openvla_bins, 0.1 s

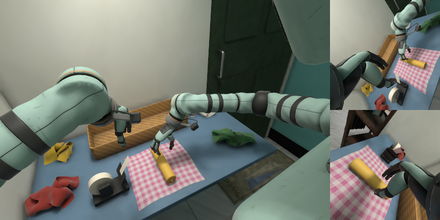R -1 158 688, 8 83 55, -91 29 -30, 39, tips 13 13 105, 17 65 105, 3 65 105. L -104 68 454, 8 83 56, 0 56 -83, 38, tips 13 -14 104, 18 -65 105, 4 -66 105. Base. Camera 1370, -8 -83 -56

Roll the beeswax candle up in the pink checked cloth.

129 127 130 128 128 128 126 128 128 128 128 128 128 128 128 128 134 132 134 129 136 133 129 128 128 128 128 128 128 128 128 128 128 128 128
